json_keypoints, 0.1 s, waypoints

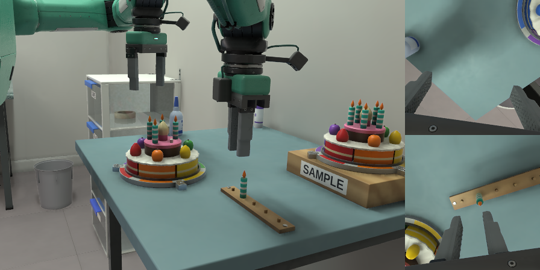R 518 -292 94, 0 0 -100, -3 -100 0, 27. L 442 81 162, 0 0 -100, -71 -70 0, 104. Camera 248 -854 260, 33 91 -23, 94 -34 3
{"right": {"points": [518.5, -292.2, 214.4, 519.0, -268.2, 94.5, 517.4, -315.6, 94.3]}, "left": {"points": [441.8, 81.0, 281.5, 398.3, 37.3, 161.3, 486.5, 124.6, 161.7]}}

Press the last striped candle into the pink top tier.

{"right": {"points": [529.5, -305.0, 198.3, 531.6, -281.9, 78.2, 526.8, -329.0, 78.4]}, "left": {"points": [441.7, 82.1, 281.4, 398.5, 37.6, 161.4, 485.5, 126.2, 161.5]}}
